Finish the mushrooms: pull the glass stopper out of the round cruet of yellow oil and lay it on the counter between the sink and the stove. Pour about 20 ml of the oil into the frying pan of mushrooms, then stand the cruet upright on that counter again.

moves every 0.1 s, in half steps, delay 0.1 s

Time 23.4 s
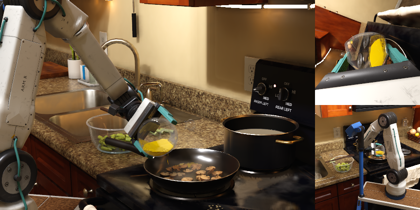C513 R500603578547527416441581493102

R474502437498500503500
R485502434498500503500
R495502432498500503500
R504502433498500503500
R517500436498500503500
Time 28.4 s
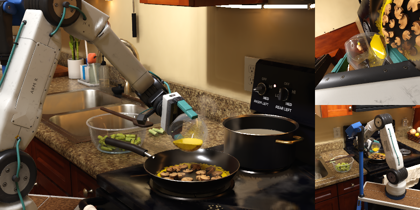C513 R522603592549534420496593537102

R499488562539510460500
R500490564539508460500
R499492573540504463500
R501494582543502465500
R504496597548496470500
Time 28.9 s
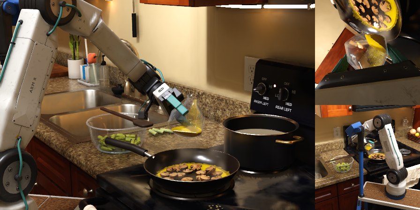C513 R522601611559543431530567568102

R506500610549488475500
R507502620549480480500
R510506626547474486500
R516510627544470491500
R526516626539464493500
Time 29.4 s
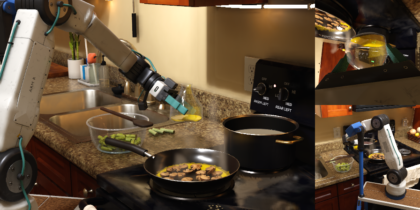C513 R525602643576555465527523594102

R539524620530456496500
R553532612521450500500
R565540600512446503500
R570546587504444505500
R570548575500448504500
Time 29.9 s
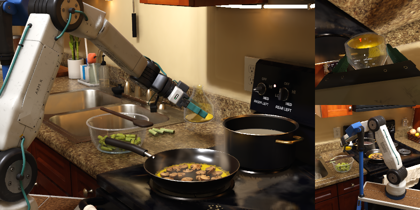C513 R538611674580558512485501599102

R561550563501456503500
R543554541499470502500
R529560522500486500500
R517552510500494500500
R510540503
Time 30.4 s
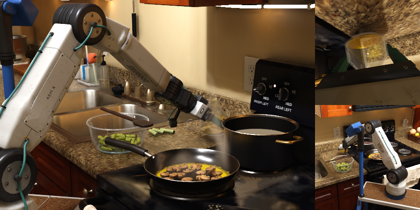C513 R551626687572560533458500591102

R505524499
R501518498
R499508497
hold
hold
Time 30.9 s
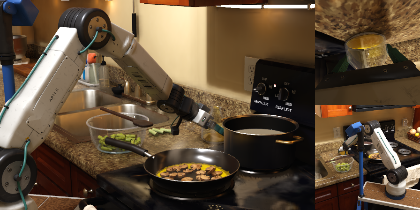C513 R552631687572560534457500591102

hold
R500502500500500500510
hold
hold
hold
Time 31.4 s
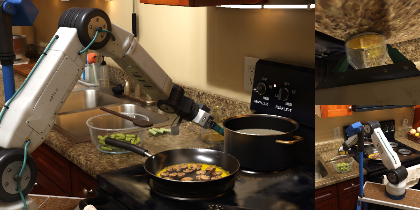C513 R552631687572560534457500591102

hold
hold
R495494497
R483484493
R471474486
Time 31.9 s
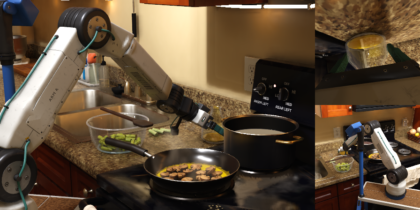C513 R551631687572560534457500591110

R462468482
R455460481
R452454479
R456454479
R464456482
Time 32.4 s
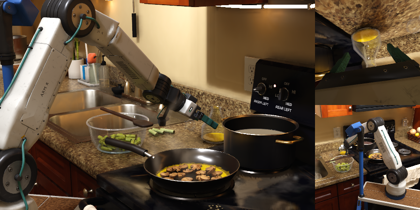C513 R539620681572560534457500590110

R471464486
R480474491
R489486496
hold
R498498499
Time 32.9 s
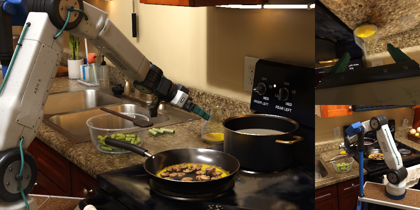C513 R534613679572560534457500590110

hold
R500500500
hold
hold
hold
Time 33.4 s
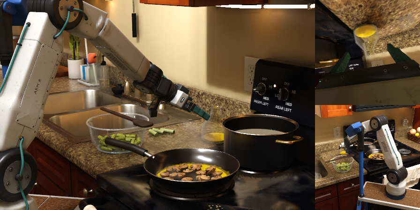C513 R534613679572560534457500591110

hold
hold
hold
hold
hold
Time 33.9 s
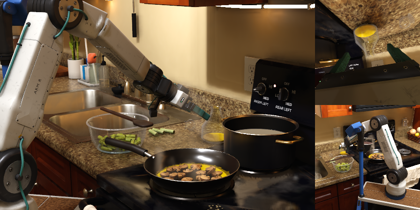C513 R534613679572560534457500591110

hold
hold
hold
hold
hold
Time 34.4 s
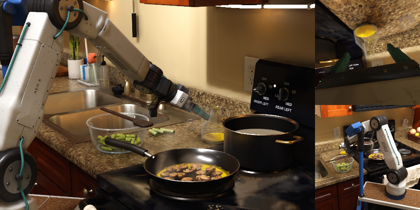C513 R534613679572560534457500591110

done
